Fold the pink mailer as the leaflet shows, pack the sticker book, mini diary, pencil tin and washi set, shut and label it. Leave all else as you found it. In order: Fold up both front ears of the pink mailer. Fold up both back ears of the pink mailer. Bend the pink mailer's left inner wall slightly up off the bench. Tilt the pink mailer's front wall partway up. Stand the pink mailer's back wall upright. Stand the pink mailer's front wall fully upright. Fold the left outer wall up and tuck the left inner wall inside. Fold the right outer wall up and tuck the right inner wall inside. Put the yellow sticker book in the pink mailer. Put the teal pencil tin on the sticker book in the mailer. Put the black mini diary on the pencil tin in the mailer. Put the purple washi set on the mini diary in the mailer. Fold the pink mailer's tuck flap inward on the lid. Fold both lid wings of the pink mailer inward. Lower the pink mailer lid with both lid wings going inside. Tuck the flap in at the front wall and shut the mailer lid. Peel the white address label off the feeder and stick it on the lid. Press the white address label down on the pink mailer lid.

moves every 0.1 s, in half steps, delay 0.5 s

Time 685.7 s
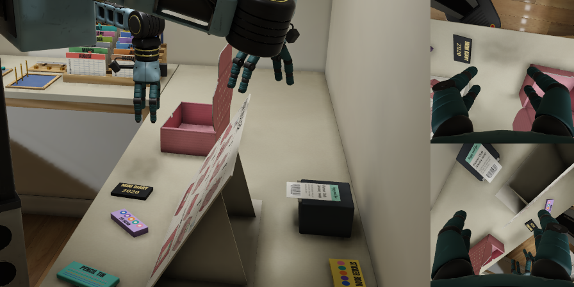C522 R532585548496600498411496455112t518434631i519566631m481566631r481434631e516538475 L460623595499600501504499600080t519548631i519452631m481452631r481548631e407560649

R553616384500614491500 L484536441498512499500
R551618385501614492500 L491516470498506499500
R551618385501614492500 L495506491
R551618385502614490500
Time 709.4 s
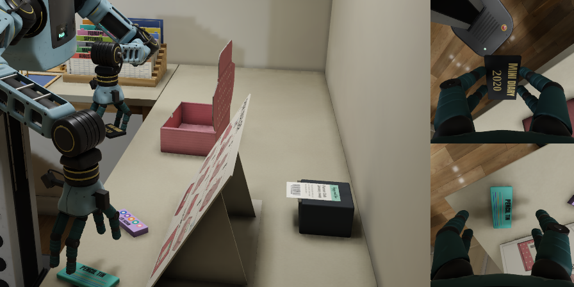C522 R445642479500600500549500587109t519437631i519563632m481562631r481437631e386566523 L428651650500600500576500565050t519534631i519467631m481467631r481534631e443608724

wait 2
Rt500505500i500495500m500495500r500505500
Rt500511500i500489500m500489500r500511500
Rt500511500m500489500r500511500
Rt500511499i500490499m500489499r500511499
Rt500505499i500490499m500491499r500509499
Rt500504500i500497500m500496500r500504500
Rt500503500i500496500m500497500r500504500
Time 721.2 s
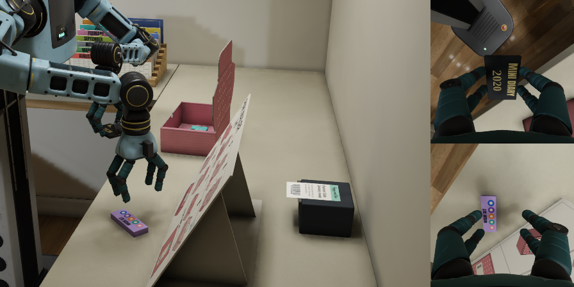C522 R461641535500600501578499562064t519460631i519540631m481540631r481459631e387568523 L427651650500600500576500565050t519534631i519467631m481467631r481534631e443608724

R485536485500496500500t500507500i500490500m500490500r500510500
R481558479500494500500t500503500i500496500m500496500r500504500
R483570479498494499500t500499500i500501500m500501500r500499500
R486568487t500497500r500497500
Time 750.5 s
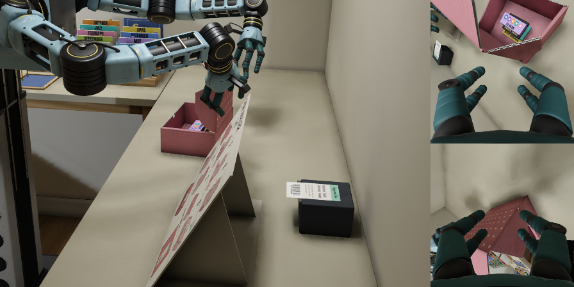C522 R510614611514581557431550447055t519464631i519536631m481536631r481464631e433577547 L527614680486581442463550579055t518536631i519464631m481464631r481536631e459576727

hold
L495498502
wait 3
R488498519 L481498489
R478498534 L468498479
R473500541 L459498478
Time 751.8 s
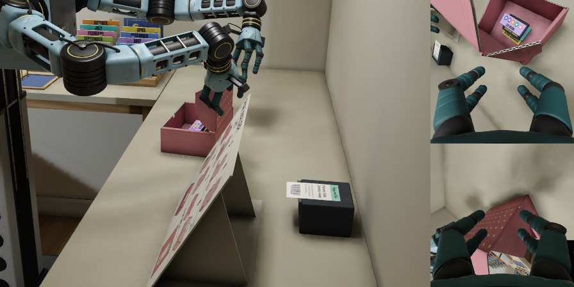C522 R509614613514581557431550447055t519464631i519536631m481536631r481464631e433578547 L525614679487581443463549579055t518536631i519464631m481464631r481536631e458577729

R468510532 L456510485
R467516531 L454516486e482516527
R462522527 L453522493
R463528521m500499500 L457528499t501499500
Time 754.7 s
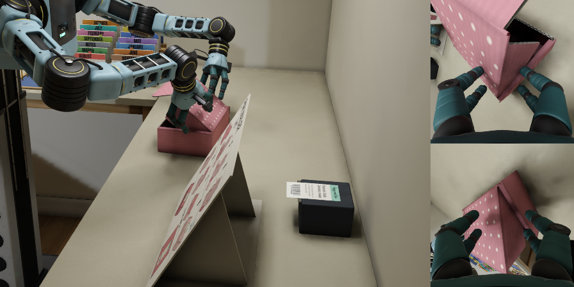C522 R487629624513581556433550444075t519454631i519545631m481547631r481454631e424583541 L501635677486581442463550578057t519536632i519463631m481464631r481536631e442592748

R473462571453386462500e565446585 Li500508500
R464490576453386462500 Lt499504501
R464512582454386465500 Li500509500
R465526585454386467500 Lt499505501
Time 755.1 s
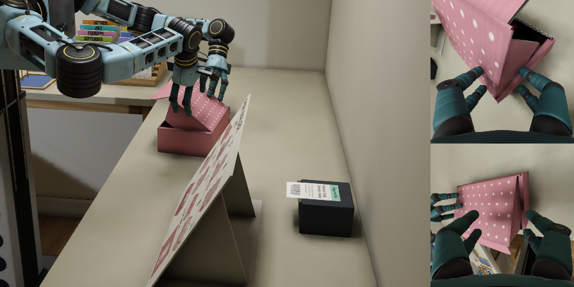C522 R486618628504590544470543415075t519454631i519546631m481546631r481454631e431579546 L501636678486581442463550578055t519534630i519462631m481464631r481536631e442592748

R467532586455388467500 L497512497501500498500t499506502i500510500
R469534585457392468500
R472532573462404472500 Lt499507502i500510500
R478526560468422477500
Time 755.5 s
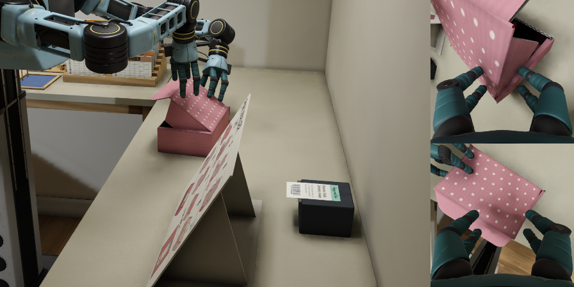C522 R481613641504598517544514411075t519454631i519546631m481546631r481454631e445569564 L501636678486581443463549579055t519533630i519462631m481464631r481536631e442592747

R484518541479446484500 Lt498508501i500510499
R490510522489470491500 Lt498509501i500509499
R496504509495486496500 Lt498510501
hold
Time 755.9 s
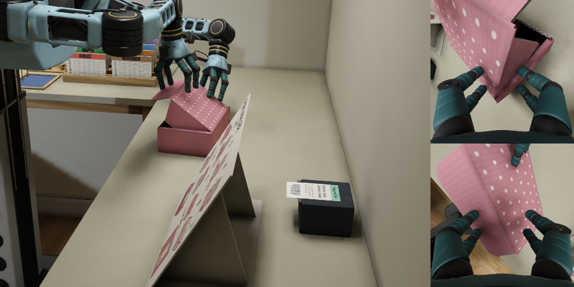C522 R477619655517598498587484453075t519454631i519546631m481546631r481454631e451565581 L501636678485581443463549579054t519533631i519463631m481464631r481536631e442592747

Lt499511500
Li500507499
L499514497t499511500i500506499
Lt499511500
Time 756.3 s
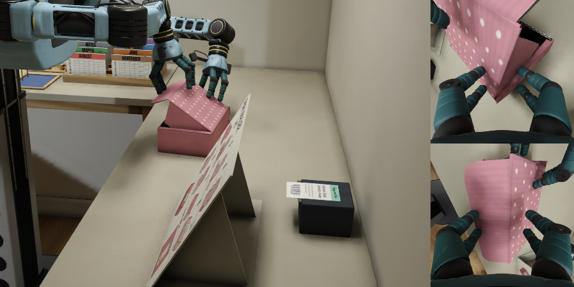C522 R475621660525597494594474476075t519454631i519546631m481546631r481454631e451564587 L501636678485581443462548579051t518533631i519465631m481464631r481536631e442592747

R501500498 Lt499511501i500505499
Lt499512501
Li500504500
hold
Lt499512501i500503500
Lt500513501i500502500
hold
Rr500500499
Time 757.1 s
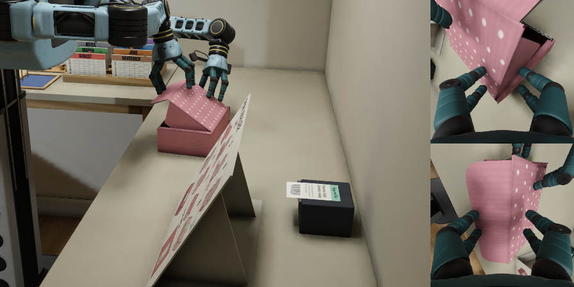C522 R475621660525597494594474478075t519454631i519546631m481546631r481454631e451564588 L501636677485581443462548579052t518535631i519467631m481464631r481536631e443592747

R505502498 Li500501500
R509506495r500501499 Lt499514501
R511514494
R511524496 Li500501500
R513532495r500500501 Lt499515500i500500499
R517534496 Li500499500
R520532494
R523528493 Lt499516500
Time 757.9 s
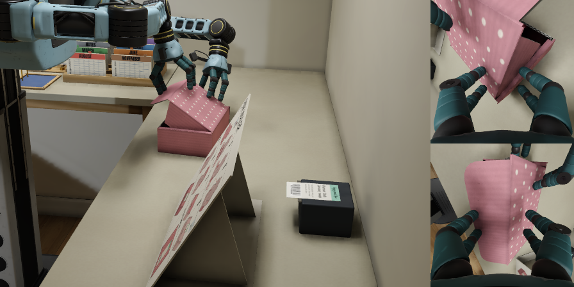C522 R476622659525597494594474478076t519454631i519546631m481546631r481454630e451564587 L501635678485581443462548579052t519534631i519466631m481464631r481536631e443592747

R525524493 Li500499500
R525520493t499501499 Li500499500
R525518493
R522518494t499502500 Lt500517500
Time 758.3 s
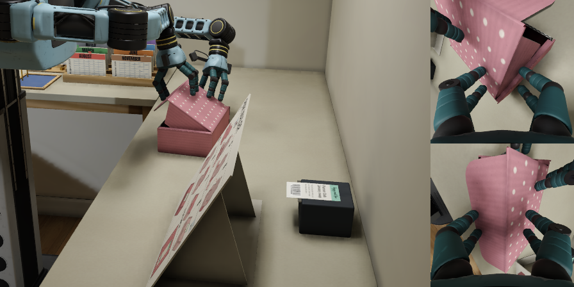C522 R479626659525597494594474477076t519454631i519546631m481546631r481454631e451566587 L501635677485581443462548579053t518534631i519465631m481464631r481536631e443592747

R518522495
R511524496t500502501
R505524498r500502500
R498520499500500500500 Lt499518500
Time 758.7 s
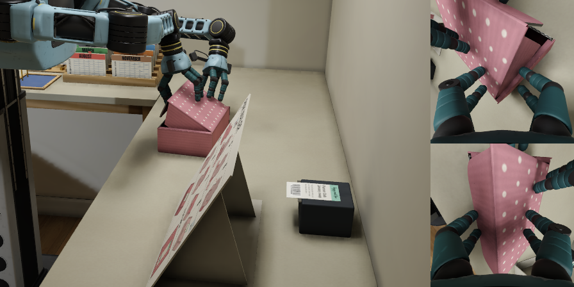C522 R482630658525597494594475478076t518453630i519546631m481546631r481453631e451568588 L501635677485581443462548579054t518535631i519465631m481464631r481536631e443592747

R490518502502500510500r500503500
R486518503506500522500t501503500 Lt499518499
R483520504509500534500i500498501
R483522504509500539500m500496501r500503500 Lt500518499
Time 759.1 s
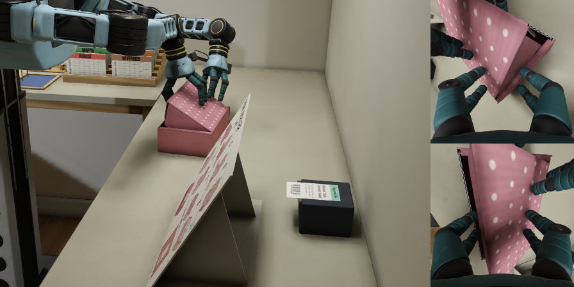C522 R484633657525597494594475477076t518453631i519546631m481546631r481453631e451569588 L501635677485581443463548579054t519535631i519465631m481464631r481536631e443592747

R486520503509500539500i500496501
R488516503508500536500i500495501m500495501r500501500
R492510503508500532500t500499500i500494501m500494501r500499500
R495510502507500525500i500493501m500493501 Lt499518500
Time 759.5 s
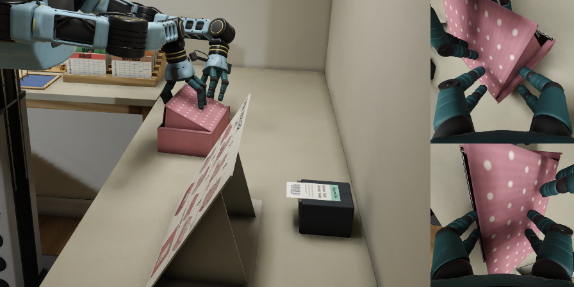C522 R483635658519598495595480477079t518454631i519549630m481549630r481453631e451570588 L501635677486581443463548579054t518535631i519465631m481464631r481536631e443592747

Ri500493501
R497504501502500510500 L496514500
R496494500i500494500 L496504500
R496482500i500494500 L497492501
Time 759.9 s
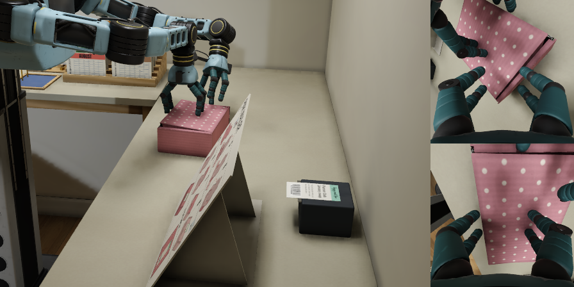C522 R481638658497600500597503477076t519456631i519548631m481548631r481455631e450574589 L501635677485581444462548579055t519536631i519465631m481464631r481536631e443592747

R497466501i500494500 L497472501
R497456501i500501500m500501500 L496456498
R496462500i500503500m500503499 L495456498t500490500
Ri500504500 L495472498t501484500
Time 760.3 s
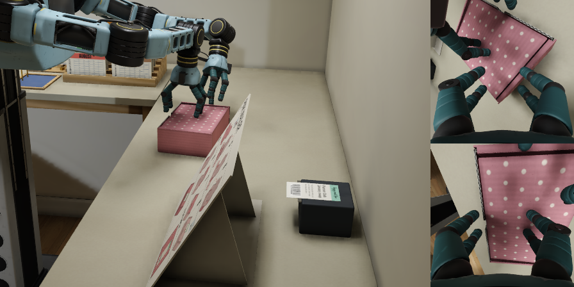C522 R481638658492600502597508477076t519455631i519547631m481546631r481455631e450575590 L501635677486581443462548579055t518536631i519465631m481464631r481536631e443592747

hold
Rm500501500 Lt500492500
Lt500497500
hold
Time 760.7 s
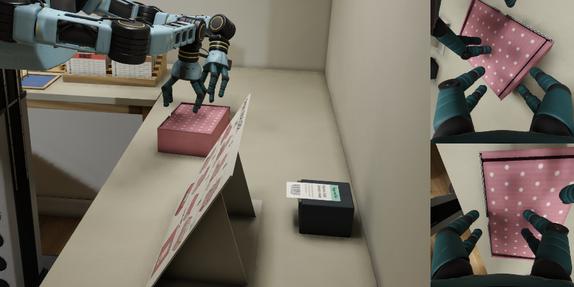C522 R481633659490599502597510477071t519455631i519542631m481543632r481455631e451573589 L501631678486581443463549579072t518553631i519465631m481464631r481536631e442591748

hold
hold
R495500496 L500500496
hold
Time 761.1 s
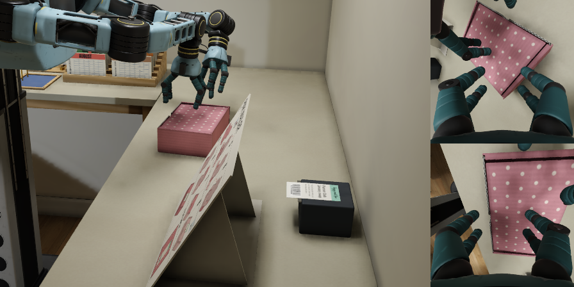C522 R480631659490599502597510477074t519455631i519545631m481545631r481455631e451572589 L501629677486581443463549579056t519537631i519465631m481464631r481536631e442590748

hold
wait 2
B502498500
B509491500
B518482500
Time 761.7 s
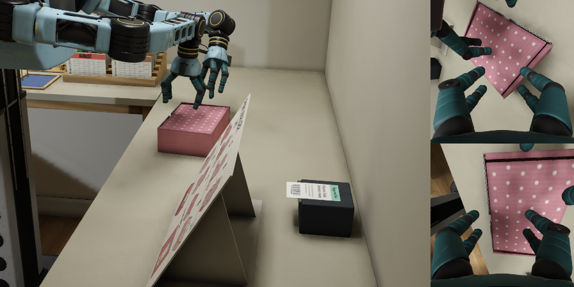C522 R480631659490599502597510477074t519455631i519545631m481546631r481455631e451572589 L501629677486581443463549579055t519536631i519465631m481464631r481536631e443590748

B527473501
B534465501
B540459501
B543456501
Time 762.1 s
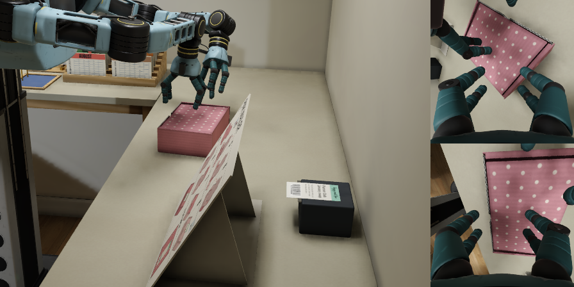C522 R481631658490599502597510477074t519455631i519545631m481546631r481455631e452572587 L502629676487581443463550579055t519536631i519465631m481464631r481536631e444590746

B544455501
B543456500
R496498500 B540460500
B535465501
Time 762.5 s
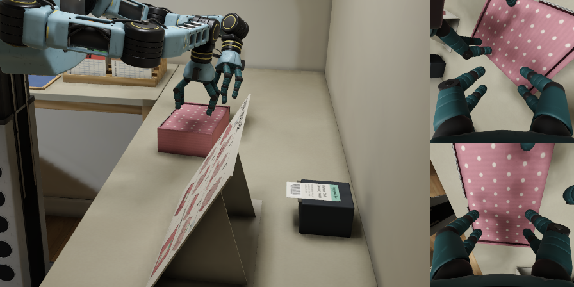C522 R494631641490599502597510477074t519455631i519545631m481546631r481455631e465572572 L515629660486581443463549579055t519536631i519465631m481464631r481536631e457590731

B528471501
B520480500
B511489500
hold
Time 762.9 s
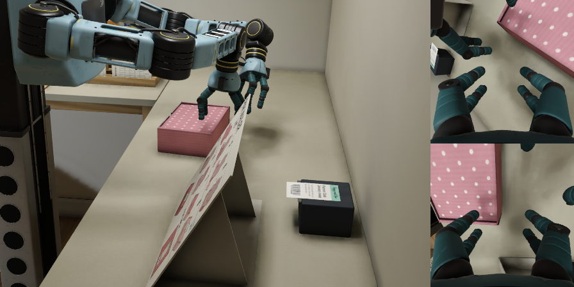C522 R511631621490599502597511477074t519455631i519545631m481546631r481455631e482572552 L532629640486581443463549579055t519536631i519465631m481464631r481536631e473590711

hold
hold
hold
hold
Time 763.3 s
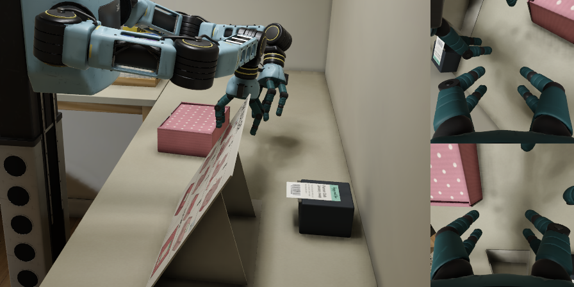C522 R519631611490599502597511477074t519455631i519545631m481546631r481455631e489572542 L540629629486581443463549579055t519536631i519465631m481464631r481536631e480590702

hold
hold
hold
R478486480499500497500t500506500i500495500m500494500r500506500 L497500481500486515500t500494500i500506500m500506500r500494500
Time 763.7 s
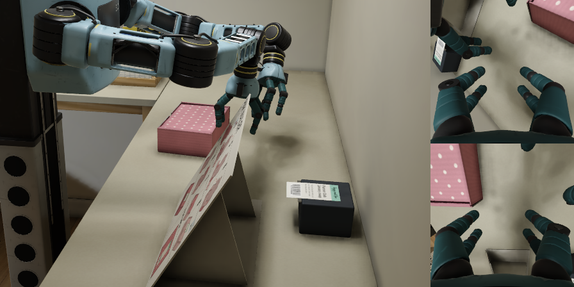C522 R519631612490599502597510477074t519455631i519545631m481546631r481455631e490572542 L539629631487581443463550578055t519536631i519465631m481464631r481536631e481590701

R459474458500500496500t500512500i500489500m500488500r500512500 L499500458501470533500t500498500i500503500m500503500r500497500
R434458432499500493500t500512500i500489500m500488500 L498502429504452556500t500495499i500508499m500508499r500492499
R415446415499500493500t500512500i500489500m500488500r500512500 L495504411505438572500t500495500i500505500m500505500r500495500
R401438402498500490500t500512500i500488500m500488500r500512500 L494504399505426583500i500505500m500505500r500495500
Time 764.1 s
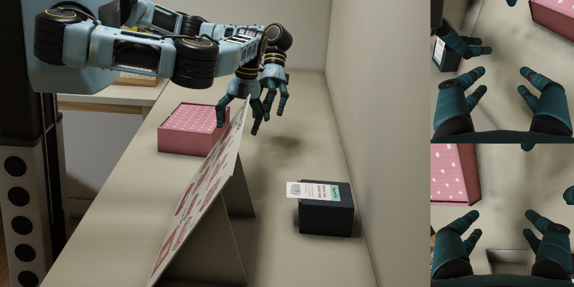C522 R519631611490599502597510477074t519455631i519545631m481546631r481455631e490572542 L540629630487581443463549579055t519536631i519465631m481464631r481536631e481590701

R393434396497500492500t500512500i500488500m500488500r500512500 L495506393505420589500t500496500i500504500m500504500r500495500
R393434396497500492500t500512500i500487500m500488500r500512500 L495506391504418591500t500499500i500501500m500501500r500498500
R397438400497500492500t500510500i500487500m500487500r500513500 L494506388505416594500t500496499i500506499m500506499r500493499
R413446414496500494500t500505500i500494500m500494500r500506500 L494506388505416594500t500498500i500501500m500502500r500499500e510518441
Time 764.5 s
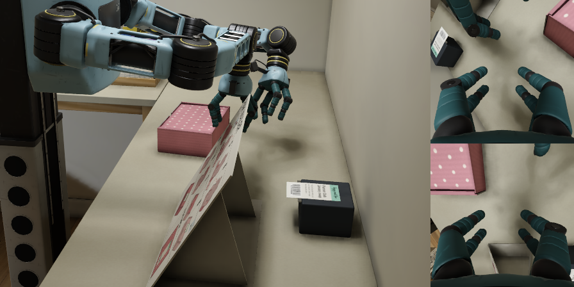C522 R511626603494600502597507477052t519467631i519535631m481535631r481466631e489569529 L540630621479577440435535568044t519531631i519470631m481470631r481530631e485592694

R429458432495500496500t500504500i500494500m500494500r500506500 L494506390504416596500t500497500i500504499m500504499r500495499
R454474456496500498500t500503499i500495498m500496498r500504498 L494506390504416596500t500501501i500499501m500499501r500501501
Rt500506498i500490497m500491497r500509497 L494506390504414596500t500500501
Rt500502500i500496499m500497499r500503499 L494506390505414594500
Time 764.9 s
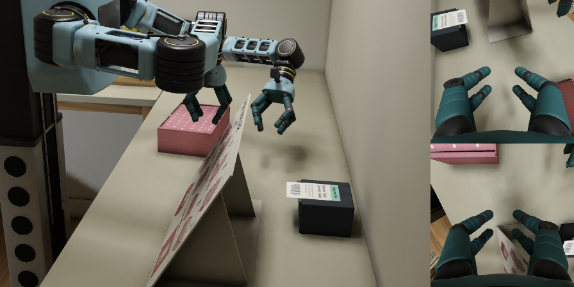C522 R494616587500600501597501477024t519481631i519521632m481521631r481479631e482565511 L539630604471566431405491531038t519528631i519474631m481473631r481526631e489595682

Rt500499501i500501501m500500501r500499501 L494506390503414593500t500499500r500501500
L493506392503414593500
R497498501i500503501 L491504391503416593500
L490502393504418591500e499506462
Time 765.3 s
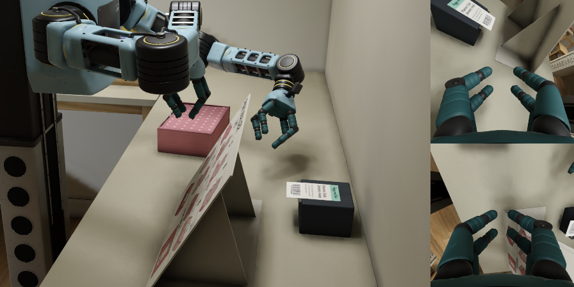C522 R486610578502600500597498477014t519485631i519516631m481516631r481484631e478562503 L538631587473555421416447492034t519526631i519476631m481475631r481524631e490597675

Rm500501500 L492502398502422584500e504496460
L494500414502432571500
L494500434502448555500
L494498458500466535500
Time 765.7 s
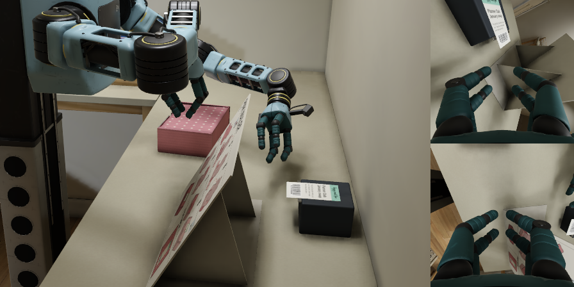C522 R485610577502600500597498477013t519485631i519515631m481514631r481485631e477562502 L538633567489546412474413458035t519525631i519474631m481474631r481525631e488603667

hold
hold
L498498499499498502500
hold
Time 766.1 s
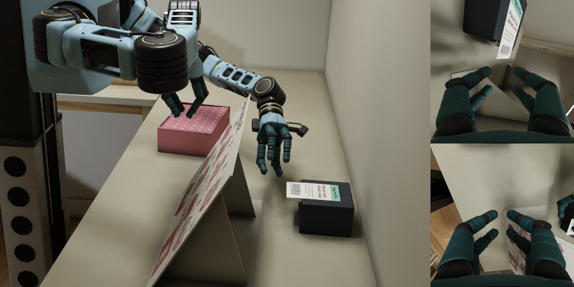C522 R485610577502600500597498477013t519485631i519515631m481515631r481485631e477562502 L537633552503546411529415456035t519525631i519474631m481474631r481525631e488602661

hold
hold
hold
L497498503
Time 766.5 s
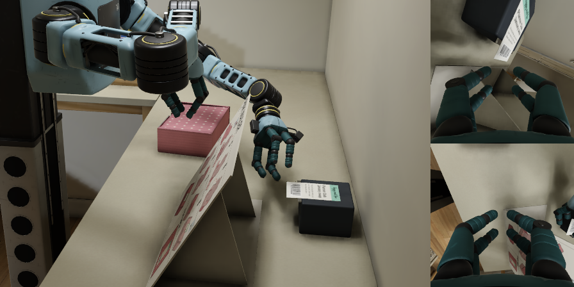C522 R485610577502600500597498477013t519485631i519515631m481515631r481485631e477562502 L537633549506547412539418459035t519525631i519474631m481474631r481525631e489601660

R498498504 L498498505
hold
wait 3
L508512477
L518524453
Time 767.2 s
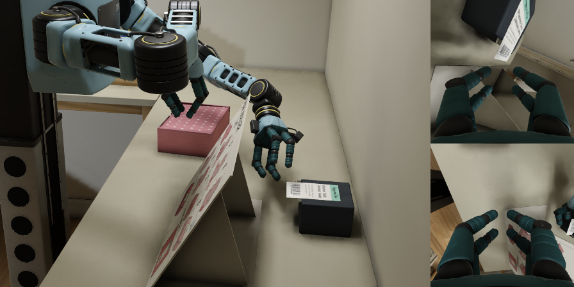C522 R485610578502600500597498477013t519485631i519515631m481515631r481485631e477562502 L537633550506547412539418459035t519525631i519474631m481474631r481525631e489602660

L522532440500502500500
L521532442
L511522459
hold
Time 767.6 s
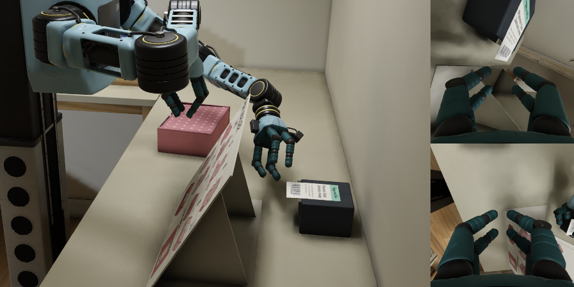C522 R486610578502600500597498477013t519485631i519515631m481515631r481485631e477562503 L538634549506547412539418459035t519525631i519474631m481474631r481525631e489602659

hold
hold
hold
hold
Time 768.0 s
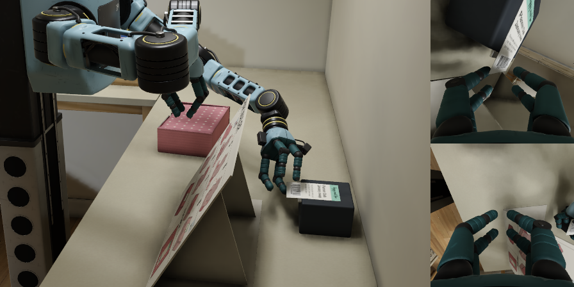C522 R486610578502600500597498477013t519485631i519515631m481515631r481485631e477562503 L541638541505546412539418459035t519525631i519474631m481474631r481525631e488600648

Lt500495500i500505500m500506500r500495500
L497498501
Lt500495500i500506500r500495500
Lt500495500i500506500m500506500r500495500
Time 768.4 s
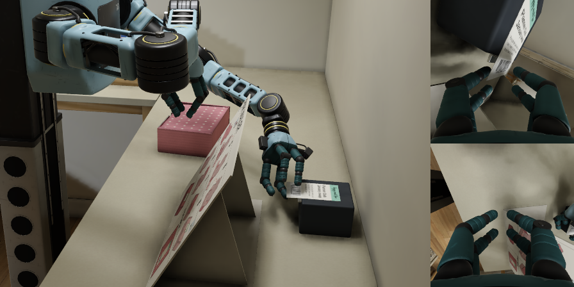C522 R486610578502600500597498477013t519485631i519515631m481515631r481485631e477562503 L541639539505547412539418459035t519525631i519474631m481474631r481525631e487599643

Lt500495500i500505500m500506500r500495500
Lt500495500i500506500m500506500r500495500
Lt500495500i500506500m500506500r500495500
Lt500495500i500506500m500506500r500495500
Lt500495500i500506500m500506500r500495500
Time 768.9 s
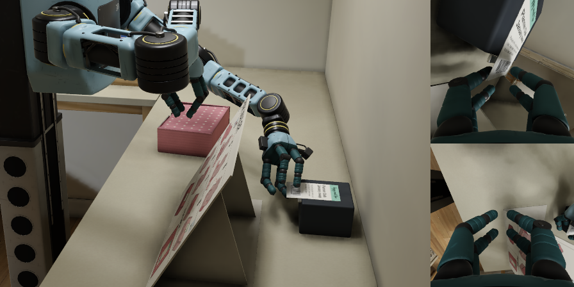C522 R486610578502600500597498477013t519485631i519515631m481515631r481485631e477562503 L541639539505547412539418459023t519520631i519480631m481480631r481520631e487599643

Lt500495500i500506500m500506500r500495500
Lt500495500i500506500m500506500r500495500
Lt500495500i500506500m500506500r500495500
L497490501t500499500r500495500
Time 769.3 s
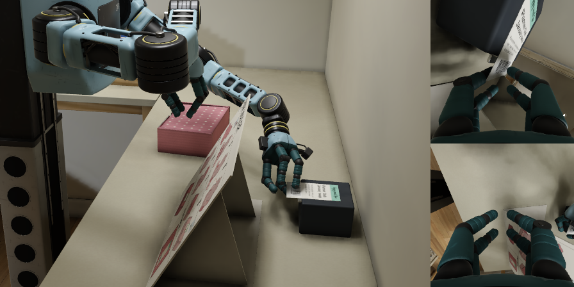C522 R486610578502600500597498477013t519485631i519515631m481515631r481485631e477562503 L541639539505547412539418459012t519514631i519486631m481486631r481515631e487599643

L497482501t500498499i500502499m500501499
L499474502t500493497i500510495m500509496r500492496
L499470502t500487494i500517490m500517490r500484491
L502464501t500485492i500523487m500523487r500479487
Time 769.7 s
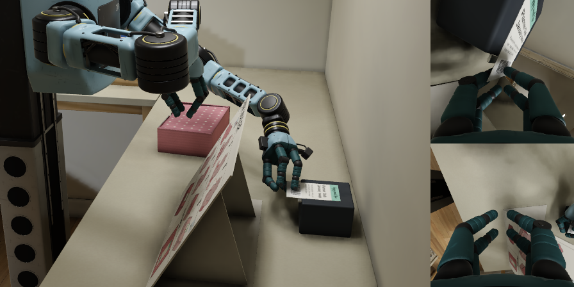C522 R486610578502600500597498477013t519485631i519515631m481515631r481485631e477562503 L541639539505547412539418459001t519509631i519491632m481493631r481510631e487599643

L502458501i500522487
L504452502t500486493
L505446502
L508440501
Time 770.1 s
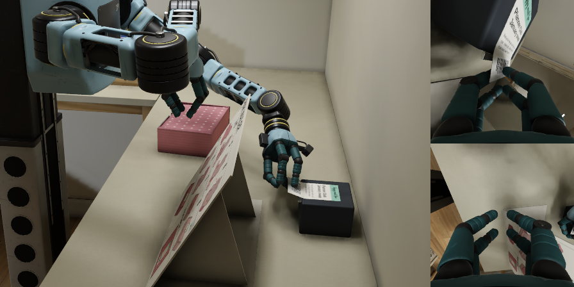C522 R486610578502600500597498477013t519485631i519515631m481515631r481485631e477562503 L542636539505547412539418459000t519507631i519494631m481495631r481507631e488599644

L506436501
L502426501e520468513
L495422502
L483420504
